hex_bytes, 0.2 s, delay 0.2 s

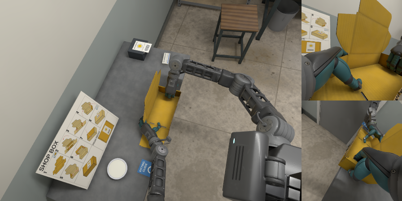R 46 1152 620, 0 99 15, -33 14 -93, 4, tips 17 40 120, 21 59 124, 4 59 123, -12 59 120. L -85 1151 441, 16 61 78, 82 36 -45, 69, tips 23 -5 121, 21 -90 126, 4 -89 125, -12 -89 122. Base. Camera 1973, -7 89 45, 100 8 0

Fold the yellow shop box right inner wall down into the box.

800800800800800800FFF8008008008008008008008008008008008008008008008008008003B5800800800800800800800800800800800800800800800
